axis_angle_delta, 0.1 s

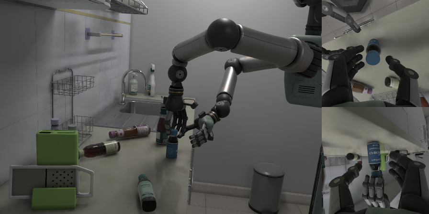R 483 226 80, 42 79 -45, -88 48 3, 66, tips 0 -42 145, 23 41 146, 0 41 147, -23 42 146. L 522 299 130, 0 0 -100, 15 99 0, 56, tips 0 35 145, 23 -35 146, 0 -39 147, -23 -35 147. Base. Camera 97 1441 502, 38 -90 -22, -91 -40 6

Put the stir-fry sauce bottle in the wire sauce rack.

right position: 0.0 0.0 0.0; rotation: 0.08 0.95 -0.30 0.1; gripper: 6.6; thumb: 0.0 -0.1 0.0; index: 0.0 0.0 0.0; middle: 0.0 0.0 0.0; ring: 0.0 0.0 0.0
left position: 0.1 0.1 1.3; gripper: 5.5; thumb: 0.0 0.1 0.0; index: 0.0 0.0 0.0; middle: 0.0 0.3 0.0; ring: 0.0 0.1 0.0
base: 0.0 0.0 0.0
